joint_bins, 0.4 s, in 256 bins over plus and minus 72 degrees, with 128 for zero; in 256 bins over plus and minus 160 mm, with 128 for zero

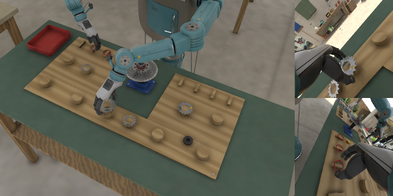R joints 89 64 -86 112 102 -52 -34, 469 -203 37, 1 1 -100, 26 97 1, 51, tips 15 14 124, 24 80 126, 6 80 126. L joints 105 18 -101 58 69 -54 49, 732 139 71, 2 0 -100, -100 1 -2, 74, tips 15 -2 124, 24 -91 125, 6 -92 125. Torso joints 218. Base. Camera 1160 662 960, -50 -36 -79, -61 79 2

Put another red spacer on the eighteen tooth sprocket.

128 128 128 128 128 128 128 135 128 128 128 128 128 128 128 128 128 140 143 129 156 138 119 120 158 128 128 128 128 128 128 128 128 128 127 128 128 128
